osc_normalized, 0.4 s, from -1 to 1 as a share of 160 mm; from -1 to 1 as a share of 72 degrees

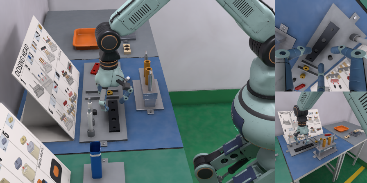R 508 71 58, 0 -1 -100, 99 14 -1, 56, tips 0 -36 138, 32 18 138, -31 18 138. Camera 457 1102 811, -3 -82 -56, -100 3 1

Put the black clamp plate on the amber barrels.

[0.011, 0.011, -0.124, 0.005, 0.002, -0.056, 0.21, 0.000, 0.000, 0.000, 0.000, 0.000, 0.000, 0.000, 0.000, 0.000]
